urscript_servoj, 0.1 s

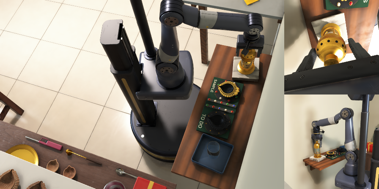R joints 0 15 88 0 78 -86, 443 1 150, -1 0 -100, -100 6 1, 82. Torso joints 400. Camera 279 -880 1514, -21 43 -88, 98 9 -19
servoj([-0.0025, 0.2533, 1.5329, -0.0007, 1.3608, -1.5062])
rq_move(65)
set_torso([0.400])

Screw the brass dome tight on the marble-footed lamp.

servoj([-0.0027, 0.2546, 1.5323, 0.0007, 1.3601, -1.5233])
